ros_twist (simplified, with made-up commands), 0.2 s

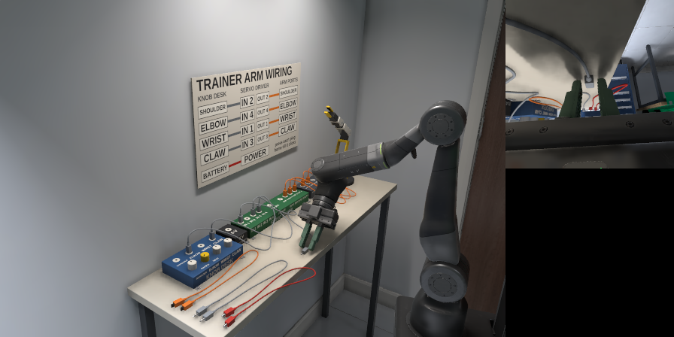R 448 38 841, 19 68 -71, -96 27 0, 21. Base. Camera 247 1079 1463, 32 -89 -34, -94 -33 -1

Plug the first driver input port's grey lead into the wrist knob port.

twist: {linear: {x: 0.002, y: 0.013, z: -0.015}, angular: {x: 0.00, y: 0.00, z: 0.00}}
gripper: {position: 0.021}
cmd_vel: {linear: {x: 0.000, y: 0.000}, angular: {z: 0.00}}
